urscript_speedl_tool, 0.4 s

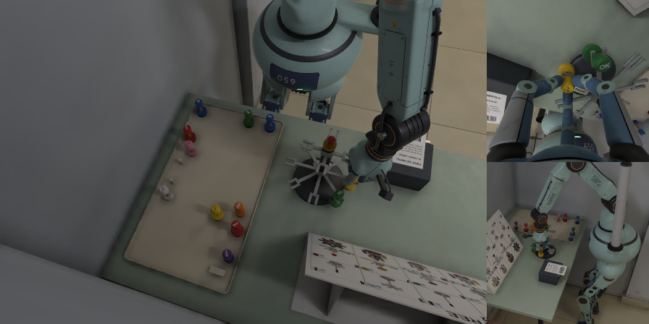R 226 803 358, -10 99 5, -94 -11 33, 18, tips 0 -17 146, 14 8 146, -16 9 146. Base. Camera 1677, -6 89 45, 100 7 0

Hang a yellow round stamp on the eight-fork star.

speedl(in_tool([-0.005, 0.002, -0.002, 0.00, 0.00, 0.00]), a=5)
rq_move(250)
set_thumb([0.000, 0.003, -0.001])
set_index([0.000, 0.000, 0.000])
set_middle([0.000, 0.000, 0.000])
set_base([0.000, 0.000, 0.000])
